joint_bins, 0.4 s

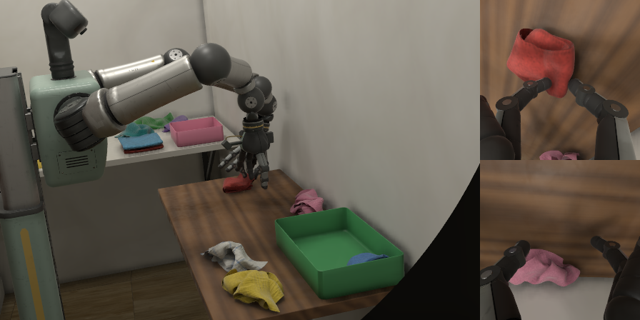R joints 114 24 -115 97 -72 20 68, 545 -122 104, 0 1 -100, -6 100 1, 79, tips 0 -49 145, 23 101 131, 0 48 147, -23 101 131. L joints 103 2 -134 53 -74 53 -31, 596 116 46, -33 -5 -94, 92 23 -33, 21, tips 0 20 145, 23 -102 130, 0 -18 146, -23 -101 131. Torso joints 648. Base. Camera -3 -1859 686, 27 92 -27, 95 -30 -9

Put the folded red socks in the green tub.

128 128 128 128 128 128 128 162 128 128 128 128 128 128 128 128 128 128 128 128 128 127 126 126 128 130 127 52 128 128 128 128 128 128 128 128 128 128 127 127 128 128 128 128
